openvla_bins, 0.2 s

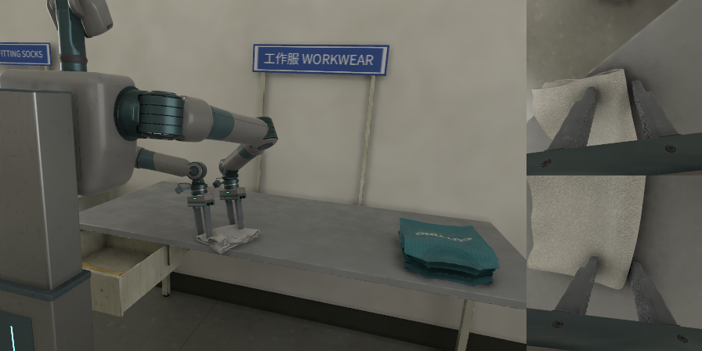R -114 218 1546, 12 99 3, -67 6 74, 45. L -232 237 1432, 13 99 3, -67 6 74, 51. Base. Camera 1375, 5 -97 -22

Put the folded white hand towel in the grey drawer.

130 128 126 124 128 125 81 129 128 127 124 129 124 81 128 128 128
